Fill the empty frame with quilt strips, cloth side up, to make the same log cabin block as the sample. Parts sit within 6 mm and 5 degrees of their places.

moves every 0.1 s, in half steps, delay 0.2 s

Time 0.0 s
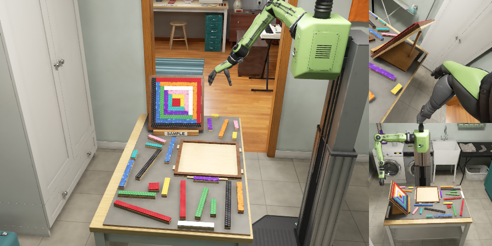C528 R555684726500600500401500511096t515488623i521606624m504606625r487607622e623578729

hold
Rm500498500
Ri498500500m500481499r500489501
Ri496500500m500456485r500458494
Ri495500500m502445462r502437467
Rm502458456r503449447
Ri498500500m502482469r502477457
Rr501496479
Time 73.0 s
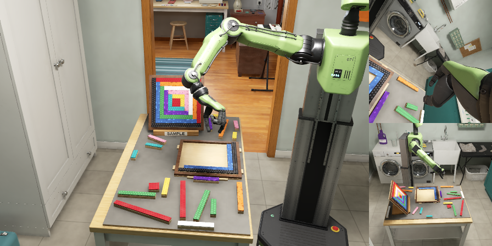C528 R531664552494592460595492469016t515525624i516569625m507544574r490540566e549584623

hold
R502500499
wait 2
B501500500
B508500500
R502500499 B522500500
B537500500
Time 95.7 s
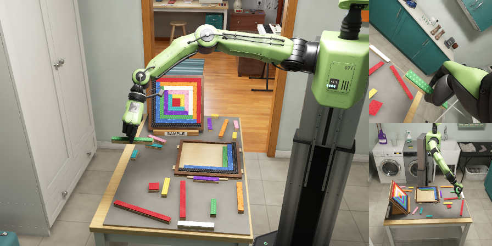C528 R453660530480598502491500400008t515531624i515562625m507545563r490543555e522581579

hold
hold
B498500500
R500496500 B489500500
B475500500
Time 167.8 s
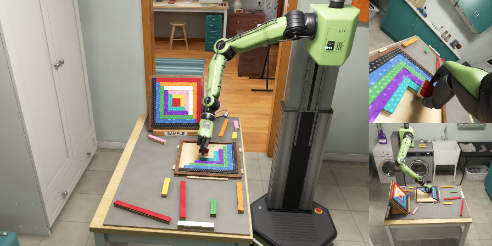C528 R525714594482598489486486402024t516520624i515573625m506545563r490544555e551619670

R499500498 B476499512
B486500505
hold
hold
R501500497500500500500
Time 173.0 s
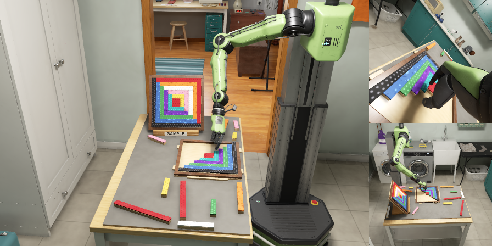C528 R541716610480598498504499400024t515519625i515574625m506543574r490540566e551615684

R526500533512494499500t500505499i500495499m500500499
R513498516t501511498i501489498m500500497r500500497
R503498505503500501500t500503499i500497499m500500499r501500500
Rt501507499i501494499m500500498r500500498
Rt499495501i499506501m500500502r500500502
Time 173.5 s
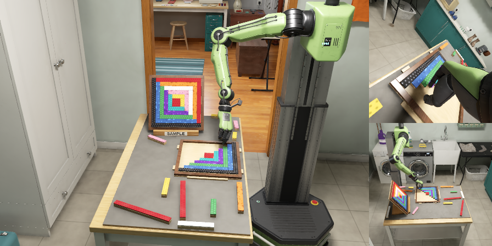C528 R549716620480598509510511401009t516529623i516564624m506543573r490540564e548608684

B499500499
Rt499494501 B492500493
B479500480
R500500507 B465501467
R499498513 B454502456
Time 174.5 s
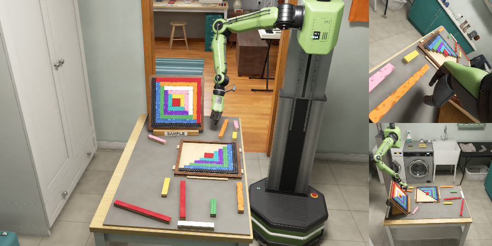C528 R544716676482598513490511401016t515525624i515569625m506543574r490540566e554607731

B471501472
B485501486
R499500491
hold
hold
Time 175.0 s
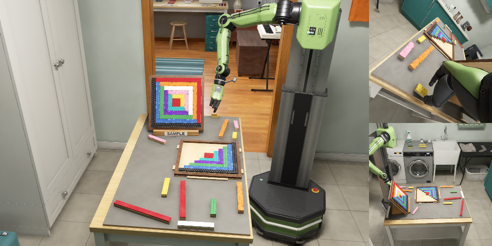C528 R547716706483598514479510403016t515525624i515569625m506543574r490540566e565607765

hold
hold
hold
R501500497
hold
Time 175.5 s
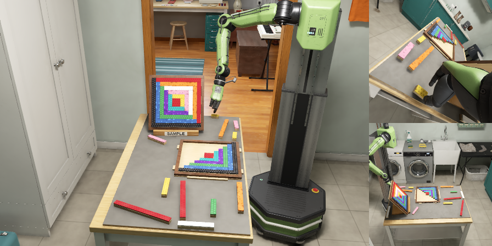C528 R547716705484598514480511403016t515525624i515569625m506543574r490540566e565607765

hold
R501502502 B500500500
R501516504492500498500
R502530506484500498500
R502534506487502502500
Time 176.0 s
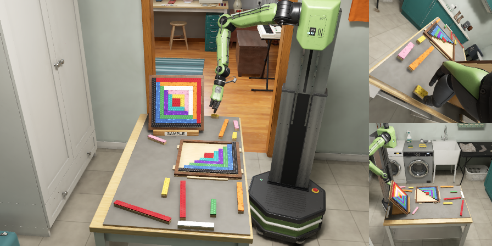C528 R547716705484598514480510403016t515525624i515569625m506543574r490540566e565607765

R501530502492502506500
R502522499497500507500
R502516499499500506500
hold
R500504500
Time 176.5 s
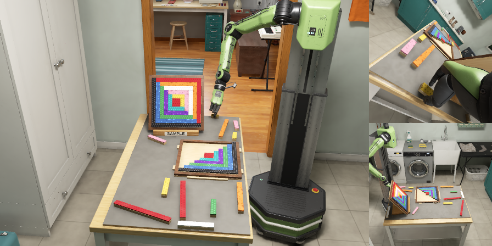C528 R547724705481598505479501402016t515525624i515569625m506543574r490540566e575620771

hold
hold
Rt500505500i500497500
hold
Rt500505500i500497500
Rt500504500i500497500
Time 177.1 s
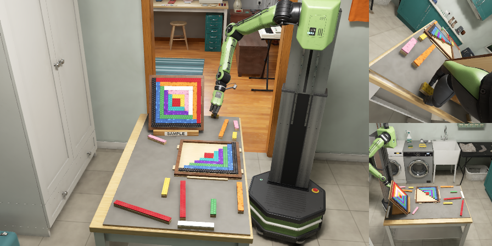C528 R547725705480598505479501402015t515525624i515568625m506543574r490540566e577622771

Rt500504500i500497500
Rt500504500i500496500
Rt500503499i500498499
Rt501509497i501492497m500500498r500500498
Rt501515495i502486496m500500497r500500497
Rt501516495i502484496m500500497
R500498500i502485495m500500497r500500497
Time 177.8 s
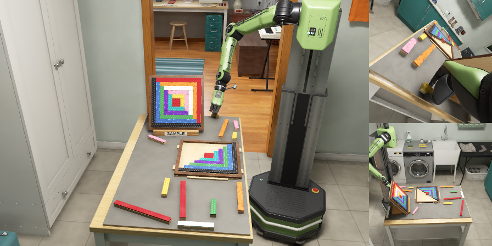C528 R547725705480598505479501402007t515532624i515565625m506543574r490540566e577622771

R500492500502498499500i503484495m500500497r500500497
R499482498503498498500t502516495m500500497
R499468498508500494500i502485495m500500497r500500497
R501460497513500494500
R499466496512500497500m500500497r500501497
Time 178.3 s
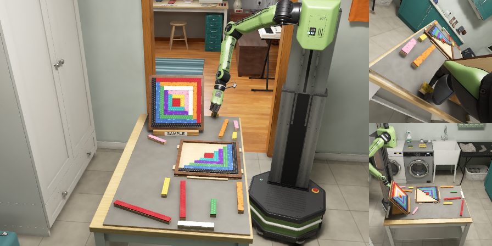C528 R547723705481598506479502402006t515532624i516564625m506543569r490540561e575619771

R501478497508500497500
R502490499504500499500m500500497r500501498
hold
hold
Rm500501499r500501499
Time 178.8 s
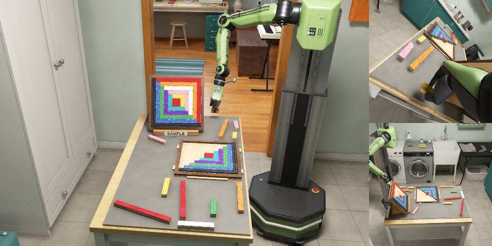C528 R547716705484598515480511403006t515532624i515563625m507543565r490541557e565607765

B501500501
B506500510
B515500526
B525501543
R499500488 B533502555
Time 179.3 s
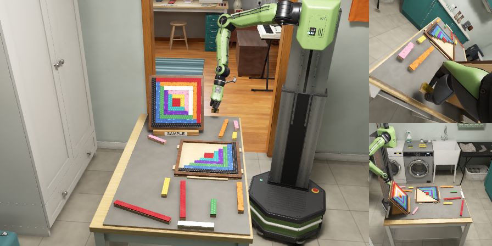C528 R547716703484598514481511403006t515532624i515563625m507544563r490542556e564607763

B537502561
B536502559
B532501552
B525501540
R500498507 B514500525
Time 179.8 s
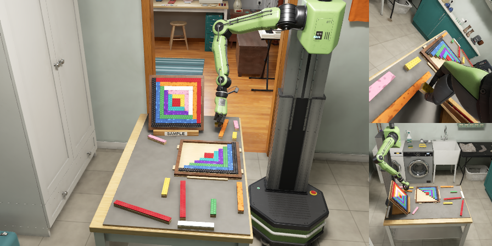C528 R549716658481598511501511401006t515532624i515563625m507544563r490542556e553607722

hold
R498500508
hold
hold
hold
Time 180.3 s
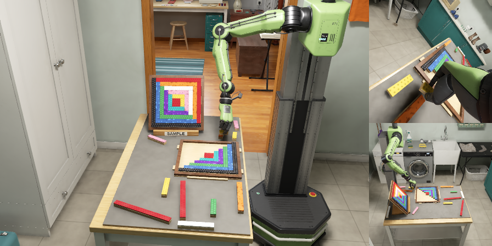C528 R552716642480598510509512401006t515532624i515563625m507544563r490543556e551607705

R486494471494498502500 B500500500
R469486449488496503500
R449486426475502502500
R432492408464512500500
R427500404460520498500
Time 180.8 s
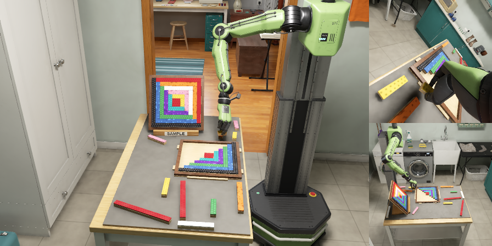C528 R549714637479598505510507401006t515532624i515563625m507544563r490543556e551607704

R432506408460524498500
R450508428469520497500
R468508452479514497500
R483504475
R494502492
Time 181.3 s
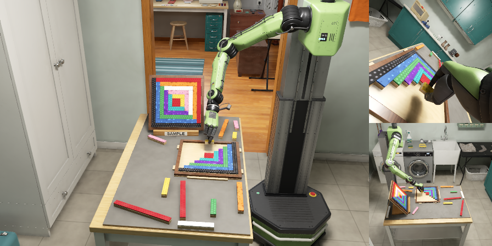C528 R531714613479595477494475403006t515532624i515563625m507544563r490543556e560627701

hold
hold
R501500497500500500500
hold
R499506498498500501500
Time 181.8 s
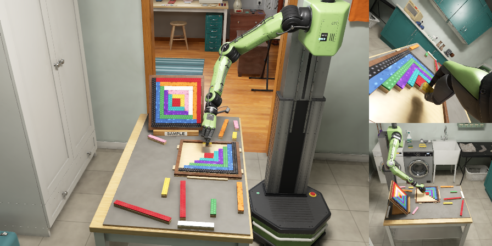C528 R529714610479594473491471405006t515532624i515563625m507544563r490543556e562631699

R499516498498502504500
R499526498498502504500
R502534499494502502500
R504528495493500500500
R504516488494500502500
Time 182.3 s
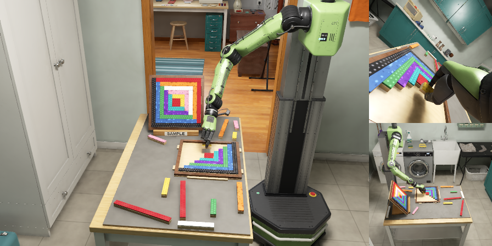C528 R529718610477593472491469405006t515532624i515563625m507544563r490543556e564635698

R505506485496500501500
R507500488
R509498492
R511500495
R509500499
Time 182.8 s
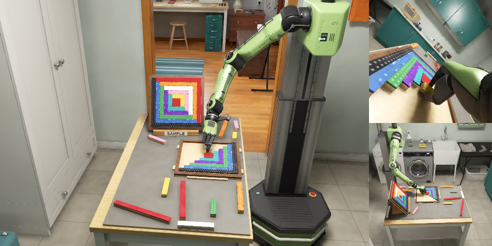C528 R530722607477592467490464407006t515532624i515563625m507544563r490543556e569641696

hold
R501500502501500502500
hold
hold
Rt502512496i502489497
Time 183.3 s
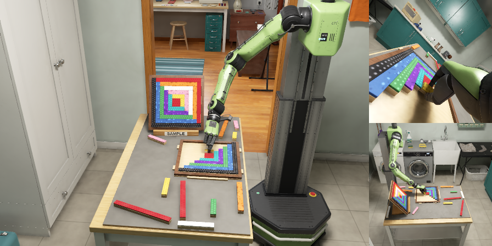C528 R532722606477592468491465407006t515532624i515563625m507544563r490543556e569641696

Rt501504499i501496499
Rt500499500i500501500
Rt500498500i500502500
Rt500497500i500503500
Rt500497500i500503500
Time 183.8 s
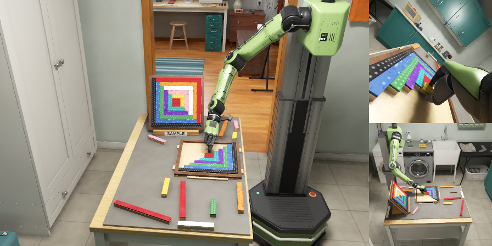C528 R532722607476592468491465407009t515531624i515565625m507544563r490543556e569641696

hold
Rt500496500i500501500m500499505r500499504
R500496500500500500500m500500506r500499505
R500482500502500499500m500500506r500499506
R501470502506502498500m500500506r500499506
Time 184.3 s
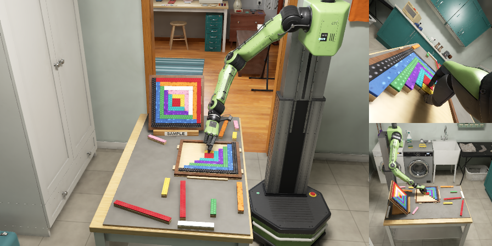C528 R532722607476592468491465407014t515526624i515568625m507544566r490542558e569641696

R513466508516510499500i500501500r500499505
R528466517525522498500
R536472526525532498500m500500502
R538478532522540497500
R538488540518550495500
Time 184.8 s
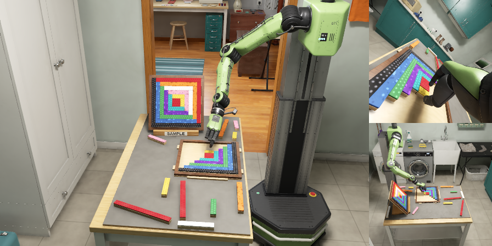C528 R535714610476596484479479405016t515525624i515569625m507544573r490540566e563633700

R541496547517558493500
R542500553513564491500
R545502557511570491500
R546504558512572492500
R547506557513572494500
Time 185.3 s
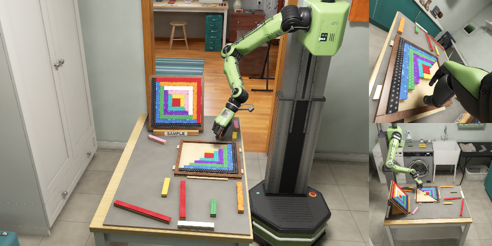C528 R547712622482598510432495426016t515525624i515570625m507543574r490540566e565634703

R547510557516572495500
R547512557517572496500
R547512557518570498500
R545514554519564500500
R535512542517548501500
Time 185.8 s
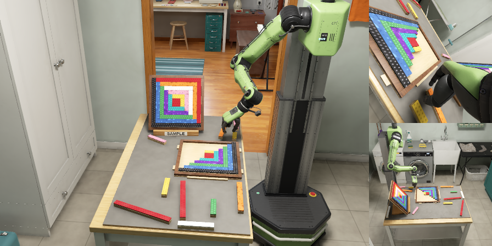C528 R559714637499596527402505479016t515525624i515570625m507543574r490540566e578647702

R523508528514530500500
R510504512507514500500
hold
hold
hold
